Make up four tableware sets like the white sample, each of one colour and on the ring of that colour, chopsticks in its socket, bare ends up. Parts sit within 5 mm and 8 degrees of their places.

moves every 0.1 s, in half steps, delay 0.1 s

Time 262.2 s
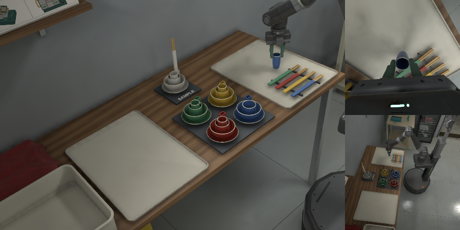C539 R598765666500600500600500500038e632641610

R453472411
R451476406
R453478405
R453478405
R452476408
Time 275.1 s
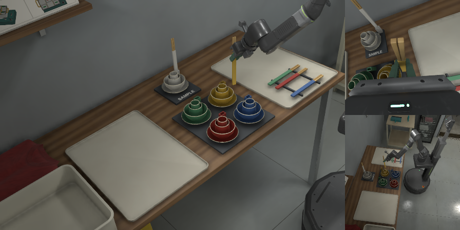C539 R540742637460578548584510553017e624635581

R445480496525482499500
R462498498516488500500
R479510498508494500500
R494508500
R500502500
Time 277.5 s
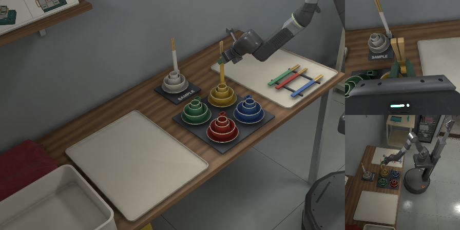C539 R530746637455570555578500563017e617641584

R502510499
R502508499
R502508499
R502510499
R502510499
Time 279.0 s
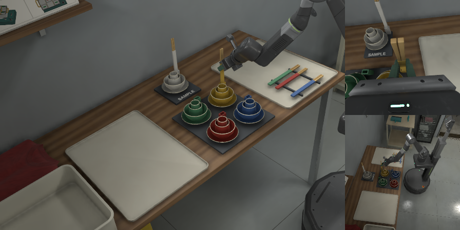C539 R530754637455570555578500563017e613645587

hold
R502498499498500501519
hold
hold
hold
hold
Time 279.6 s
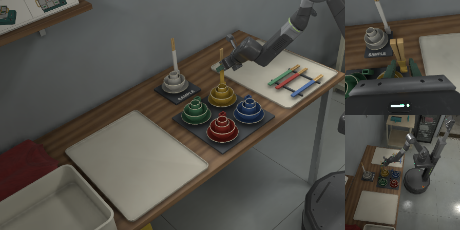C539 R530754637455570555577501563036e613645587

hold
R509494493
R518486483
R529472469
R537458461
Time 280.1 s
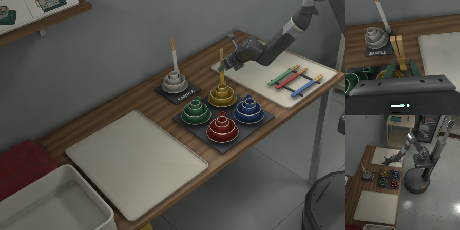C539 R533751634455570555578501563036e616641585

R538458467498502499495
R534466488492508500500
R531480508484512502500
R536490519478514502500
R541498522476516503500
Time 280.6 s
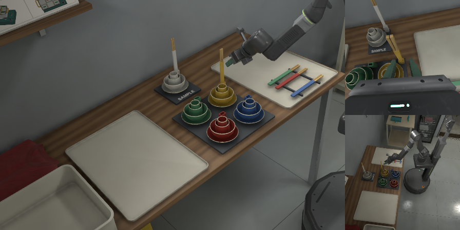C539 R542744632458576550582508557031e625634580

R543506519478518502500
R542512517478518502500
R540512516478516502500
R537512515478516502500
R537514513478516502500
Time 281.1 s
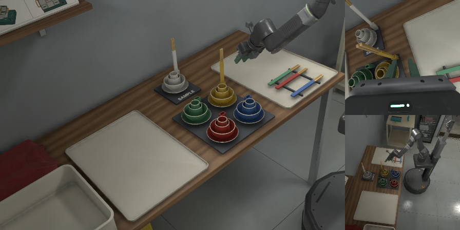C539 R552747637463584539589520540031e629632582

R536516511478516502500
R536516511477518500500
R539518512475518501500
R541518512474518503500
R543518513474520503500
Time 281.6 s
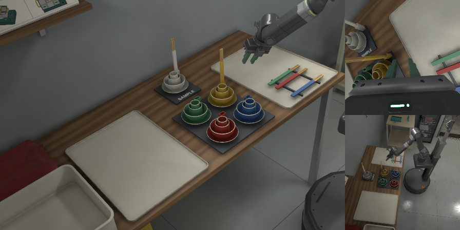C539 R562752640466591525593529520031e631632586

R543520513471522502500
R545522512468522503500
R547522512468522503500
R545520512468522503500
R545520512468522503500
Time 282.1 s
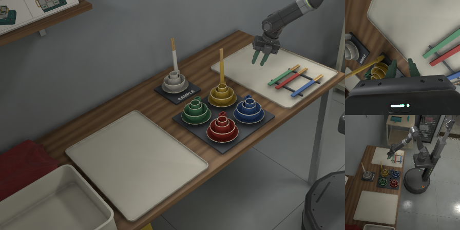C539 R574758644467594505594534492031e634633594

R545520512468522503500
R545520512469522502500
R545520512469524502500
R544518515468524503500
R544518515468522505500
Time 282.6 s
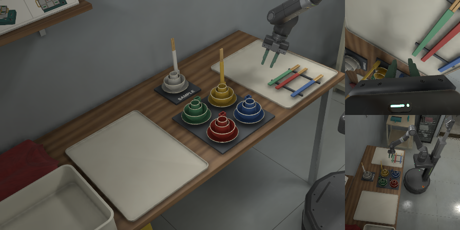C539 R585764648463591484588529462031e637637607

R545520514468522505500
R545520514468522503500
R545520514468522503500
R546520516469522502500
R546520516469522502500
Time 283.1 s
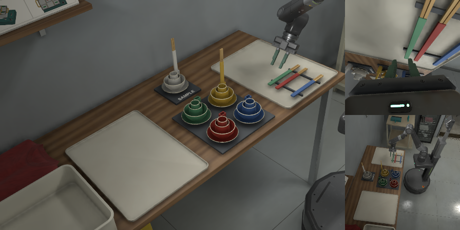C539 R598769652455583467576517438031e642643622

R546520516469522502500
R546520516470520504500
R541516514476518503500
R530510510482512501500
R516506504490506501500
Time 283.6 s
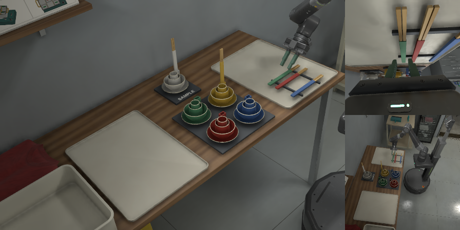C539 R609774656446572456564501423031e649651635

R506502500
hold
hold
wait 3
R497500497
hold
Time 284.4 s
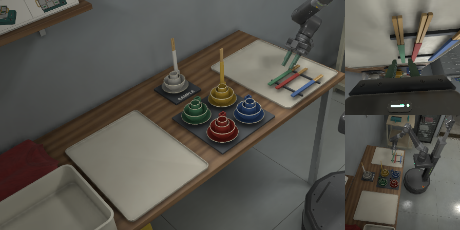C539 R609775657445571455563500423031e649652636

hold
hold
R501508496
R501520496
R501534496
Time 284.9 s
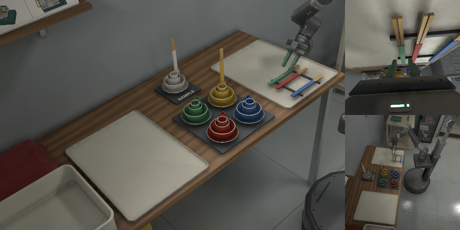C539 R609778656445571455563500423031e648653637

R499542498500502500500
R499538498
R501524498
R501510498
hold
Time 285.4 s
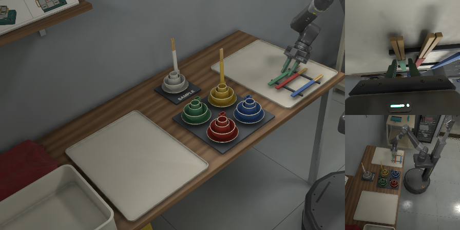C539 R609785656445571456563500422031e647659641

R499500498
R499500498500500500477
hold
hold
hold
hold
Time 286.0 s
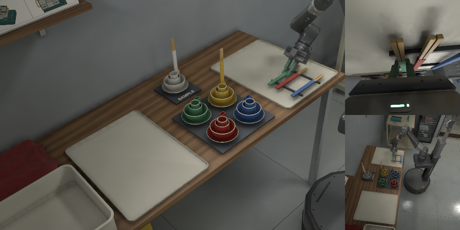C539 R609785656445571456563500422017e647659642

hold
R501490498
R501474498
R501450498504498501500
R499424498508492500500
R496408495516488498500
R490404494524482497500
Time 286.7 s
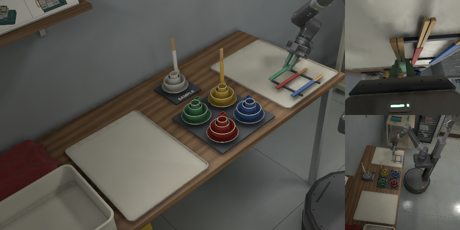C539 R609773657447573457565503424017e649647631

R483406492529480498500
R476410490531478498500
R467416484530478496500
R455424479530478496500
R446436476531478498500
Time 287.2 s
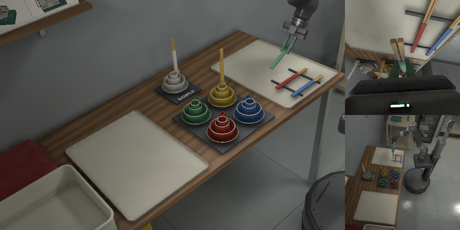C539 R601747653457586471580521444017e651632608

R441444473531480498500
R436454472531480498500
R431460469531478498500
R429468468531478498500
R427474468531480498500
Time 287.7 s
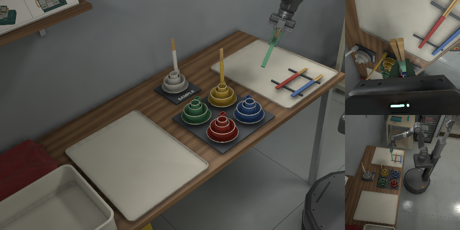C539 R585736647464592487589530466017e649626591

R427478468531480498500
R425480469531478498500
R425484469531478498500
R425488469531478498500
R425490469531478500500
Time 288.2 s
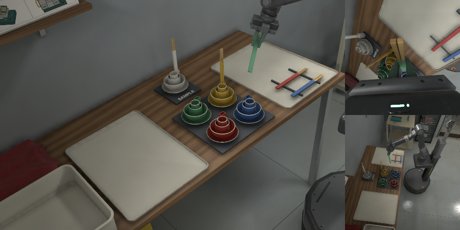C539 R564731639467594507594533494017e642626583

R425492469531478500500
R423492467531478498500
R423490467531480498500
R423492467531480498500
R422490466531478498500
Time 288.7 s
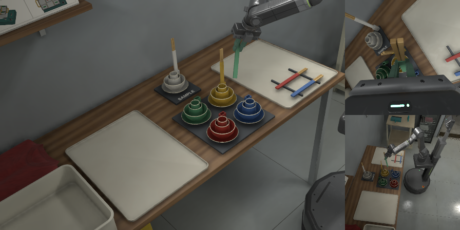C539 R543729630467590527593528522017e632630576

R420490466531478498500
R418490467531478498500
R418494465529478498500
R416496465529478498500
R413502464531478500500
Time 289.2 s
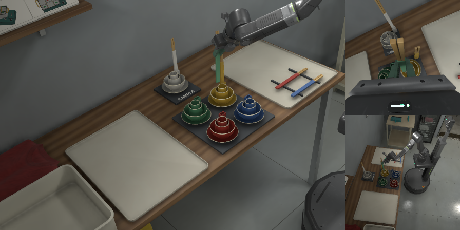C539 R520727621462581544587515547017e618638571

R413512462531478500500
R424530465527482499500
R441552475518486499500
R465560485510492499500
R488548495504496501500
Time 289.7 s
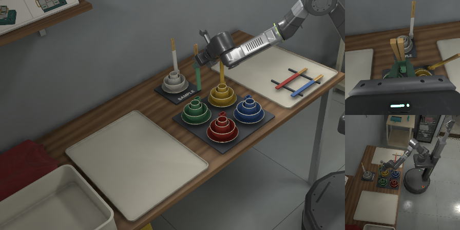C539 R499736612456571555578500563017e603650567

R499528498
R504512501
hold
hold
hold
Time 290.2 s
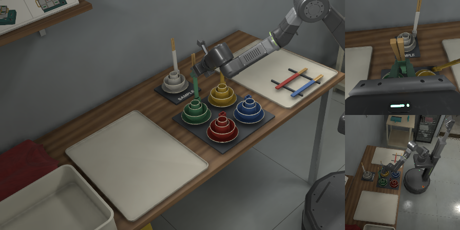C539 R498742612455570555577500563017e601652567

hold
R505496503
R505494503
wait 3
R504500501
R504502501
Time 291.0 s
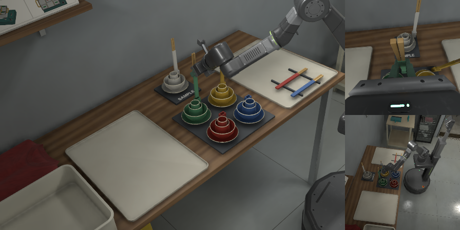C539 R498741612455570555577500563017e601652567

R502504501500502500500
R502506501
R502508499
R502508499
R502508501
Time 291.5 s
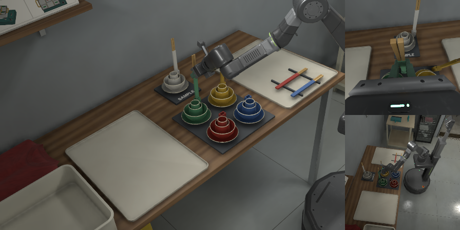C539 R498744612455570556578500563017e600653567

R504510501
R504510501
R502508499
R502508499
R504510499
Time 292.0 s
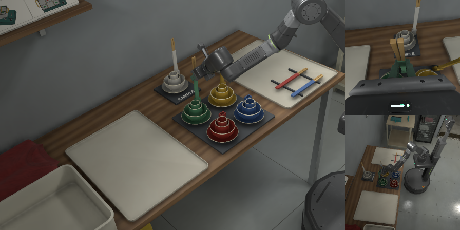C539 R498747612455570556578500563017e599654568

R504510501
R502508501
R502508501
R502508499
R504508499
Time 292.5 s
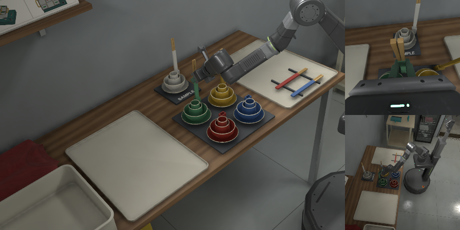C539 R498750612455570556578500563017e598656568

R504510499
R502510501
R502510501
R502508501
R502508499
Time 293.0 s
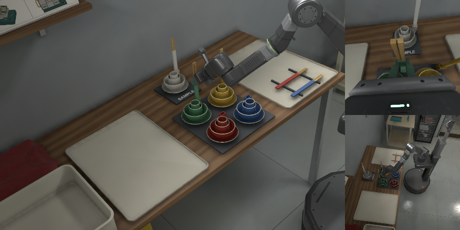C539 R498753612455570556578500563017e597657568

R502506499
hold
R504498501
hold
hold
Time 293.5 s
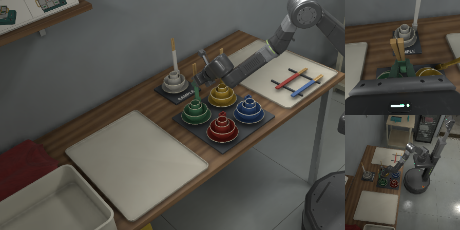C539 R499754612455570555578500563017e596658568

R502498499500500500519
hold
hold
hold
hold
hold
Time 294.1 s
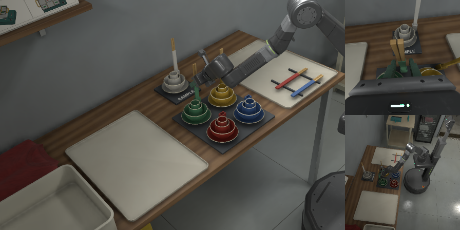C539 R498754612455570555578500563036e596658568

R507494496
R515486486
R526474472
R537464461
R545456467496502501495
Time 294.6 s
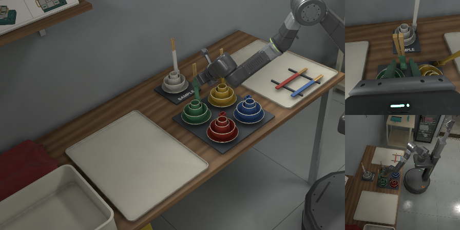C539 R503749607455570556578500563036e601652565

R548456493488508501500
R555468518480514501500
R567486533474518503500
R577504537469520502500
R578514534469522502500
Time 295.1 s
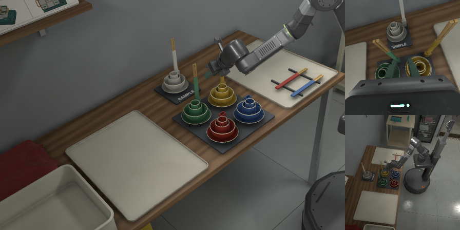C539 R519744611460579546585513551031e613641568

R574520529469522502500
R572522528469522502500
R572522528469522502500
R571522526469522502500
R571520524469522502500
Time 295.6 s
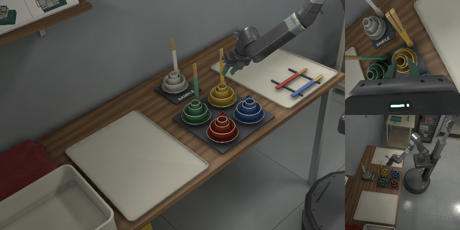C539 R538750618466589530593527527031e621636574

R568522523470522504500
R567522525471520502500
R567520525471520502500
R567520523469522502500
R566520521469522502500
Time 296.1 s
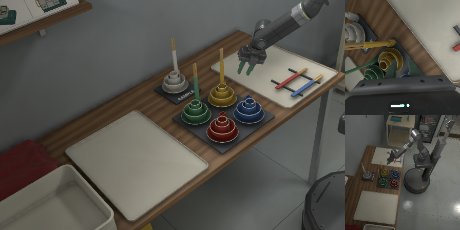C539 R558757625467594508594534496031e627633582

R566520521469522502500
R567520523469522502500
R567518523469522502500
R564518522469520502500
R564518522470520504500
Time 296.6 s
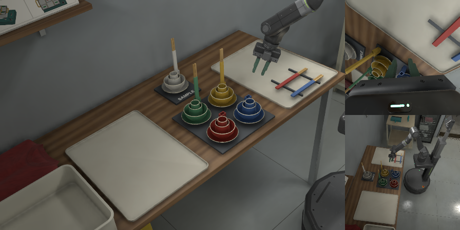C539 R573762631464593490590532471031e633633594

R565518524470522504500
R567518525469522502500
R567520525469520502500
R567520525469520502500
R567518525469522502500
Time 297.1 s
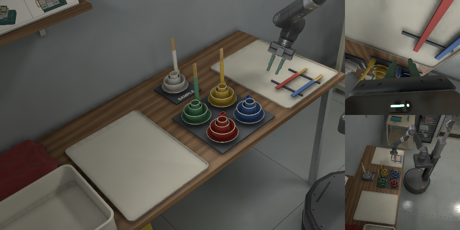C539 R593768639457585471580521443031e639637610

R569518525469522502500
R571520526469522502500
R570520528469520502500
R568520527472518504500
R558516523476516503500
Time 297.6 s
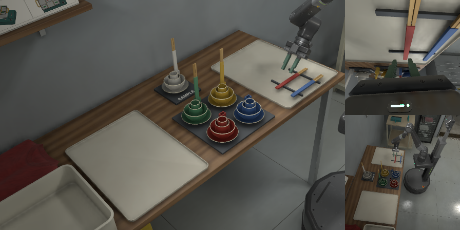C539 R610773646448575458568506427031e648645628

R544512515482512501500
R525506508490508501500
R511502503
hold
hold
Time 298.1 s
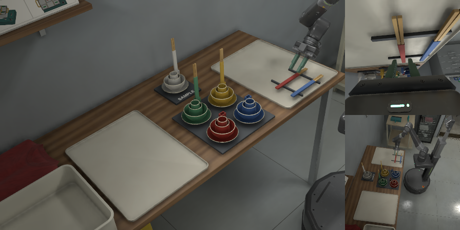C539 R616775648445570455563500422031e653648634

hold
hold
R499500496
R498500494
R498500494
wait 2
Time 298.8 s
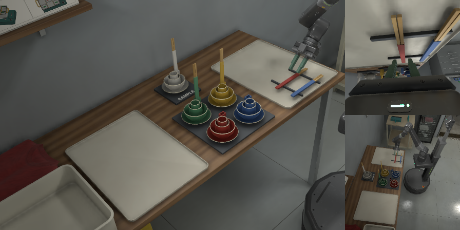C539 R616775648445571455563500422031e652648634

R501508498
R501520498
R501534498
R499542498
R499536498
R501524498
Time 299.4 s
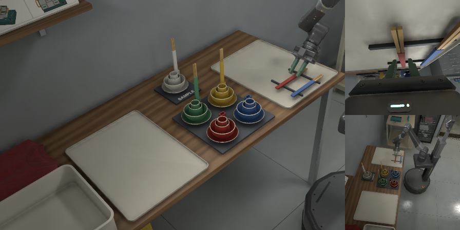C539 R616784648445570455563500422031e650655639

R501512498
hold
hold
R501498498500500500477
hold
hold
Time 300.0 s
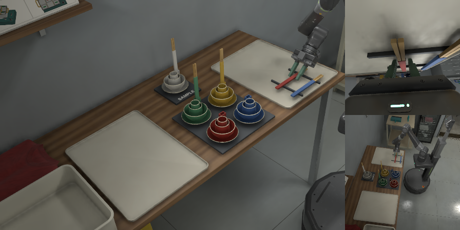C539 R616785648445570455563500422025e650656640

hold
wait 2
R499496498
R499484498
R499466498502498499500
R499438498506496498500
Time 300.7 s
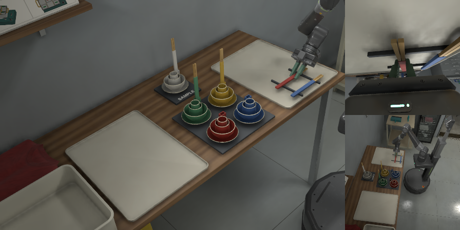C539 R616783648445571455563500422017e651653638

R499416496512492499500
R496404493520484499500
R492404492526480497500
R484410486530478496500
R478416481531478498500
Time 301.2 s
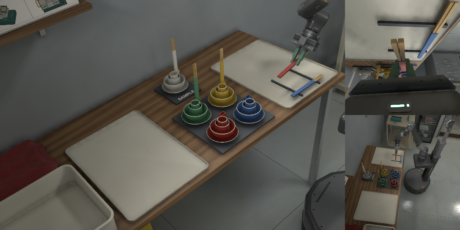C539 R615760647452579462572511432017e654634615

R470422473531478498500
R462430469531480498500
R454438463531480498500
R450448460531478498500
R445456457531478498500
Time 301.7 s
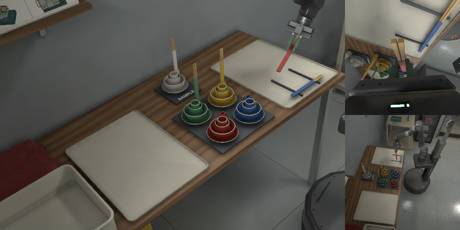C539 R603740638461590479586527456017e658623590

R442464456531478498500
R440470454531480498500
R438474455531480498500
R437480453531478498500
R439484452530478496500
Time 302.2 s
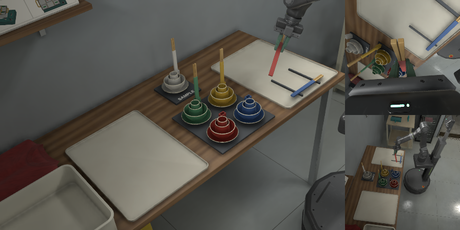C539 R588733627466594497592533480017e659620576

R437486453529480498500
R437490453529480498500
R437492453531478498500
R435492454531478498500
R435490452531478498500
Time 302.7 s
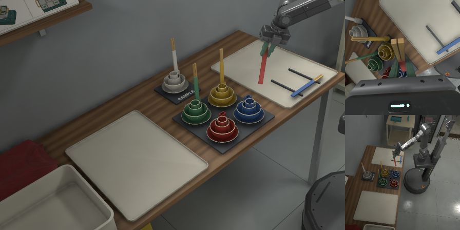C539 R570730615468593517595531509017e655621569

R435492452531478498500
R432492450529478498500
R432490450529478498500
R432490450531478498500
R430492449531478498500
